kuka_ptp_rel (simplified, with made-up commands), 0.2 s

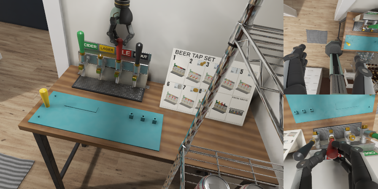R joints 102 35 -120 61 -75 19 29, 648 -369 286, -1 -1 -100, 5 100 -1, 26, tips 0 -19 144, 23 11 144, 0 25 147, -23 11 144. L joints 143 19 -128 93 -72 48 -115, 536 145 543, 0 0 -100, 0 -100 0, 126, tips 0 76 145, 23 -74 147, 0 -74 147, -23 -74 147. Torso joints 898. Base. Camera -111 -552 671, 75 5 -66, 17 -98 12

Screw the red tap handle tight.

R: PTP_REL {A1 -0.68, A2 0.38, A3 1.69, A4 0.02, A5 -1.01, A6 -1.15, A7 22.67}
R: GRIP(11.1)
R: SET_thumb({thumb_x 0.0, thumb_y -1.0, thumb_z 0.3})
